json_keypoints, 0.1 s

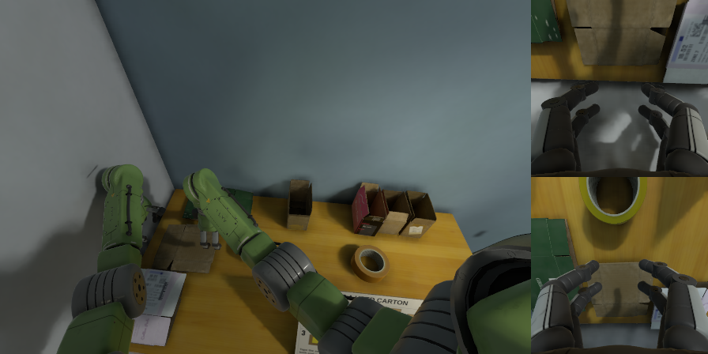R 554 38 115, 0 0 -100, -94 34 0, 55, tips 19 -36 146, 18 36 146, -18 36 147, -18 -36 147. L 640 272 118, 5 13 -99, -94 35 0, 60, tips 18 38 147, 18 -38 147, -18 -38 147, -18 38 147. Base. Camera 112 -19 840, 66 -17 -73, -25 -97 0
{"right": {"points": [554.3, 37.6, 234.8, 589.7, 25.0, 114.7, 518.9, 50.8, 114.8], "thumb": [18.8, -35.9, 146.3], "index": [18.4, 35.6, 146.4], "middle": [-18.4, 35.9, 146.6], "ring": [-18.4, -35.6, 146.6]}, "left": {"points": [634.2, 255.8, 237.2, 602.7, 285.6, 118.4, 677.5, 257.7, 118.4], "thumb": [18.4, 38.1, 146.7], "index": [18.4, -37.7, 146.8], "middle": [-18.4, -38.0, 146.8], "ring": [-18.4, 38.0, 146.8]}, "base": [0.0, 0.0, 0.000]}

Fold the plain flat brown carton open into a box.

{"right": {"points": [551.8, 38.1, 229.6, 592.9, 25.4, 111.3, 520.5, 47.9, 108.1], "thumb": [18.8, -36.0, 146.3], "index": [18.4, 35.8, 146.5], "middle": [-18.4, 36.1, 146.6], "ring": [-18.4, -35.9, 146.6]}, "left": {"points": [635.0, 257.8, 228.5, 603.5, 287.4, 109.8, 678.0, 260.0, 109.7], "thumb": [18.4, 38.2, 146.7], "index": [18.4, -37.4, 146.8], "middle": [-18.4, -37.8, 146.7], "ring": [-18.4, 37.7, 146.7]}, "base": [0.1, 0.1, 0.000]}
